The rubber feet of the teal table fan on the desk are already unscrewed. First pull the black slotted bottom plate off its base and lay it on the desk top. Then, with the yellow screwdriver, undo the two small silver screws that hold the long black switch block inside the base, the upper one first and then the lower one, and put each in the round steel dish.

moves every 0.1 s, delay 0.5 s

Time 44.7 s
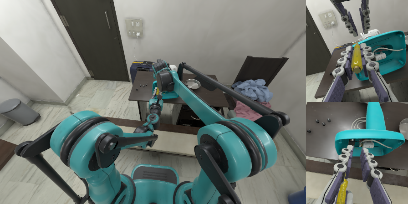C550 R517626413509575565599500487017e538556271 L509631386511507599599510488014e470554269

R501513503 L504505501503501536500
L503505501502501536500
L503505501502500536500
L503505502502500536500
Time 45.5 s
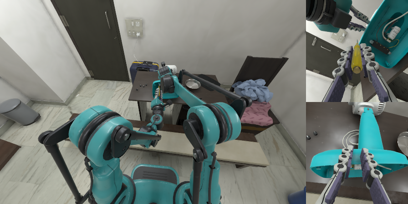C550 R523638428510570571599498488017e537562284 L511636388506508600562578490014e475556275

L503506502501501536500
L503505502501501536500
L504505502500501535500
L504505502500501535500
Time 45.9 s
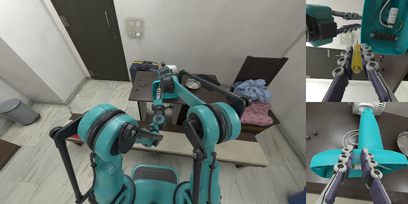C550 R523638428511570571599498488017e537562284 L512638389504508600525596491014e477557277

L504505501500501536500
L503505501500501536500
L503505502500501536500
L503505502499501536500
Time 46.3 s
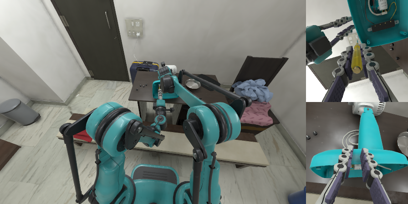C550 R523638429511570571599497488017e537562284 L513640390501508600485598492014e479559280

L503505502499501536500
L503506502498501536500
L503506502498502535500
L503506502498502535500
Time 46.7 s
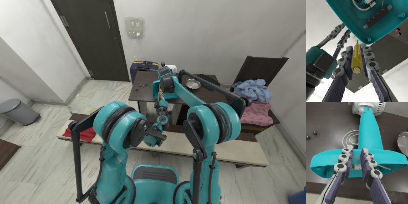C550 R523638429511570571599497488017e537562284 L514642390499509600446584492014e482560282

L503506503498502536500
L503506503498502536500
L503506504498502536500
L503506506497501535500
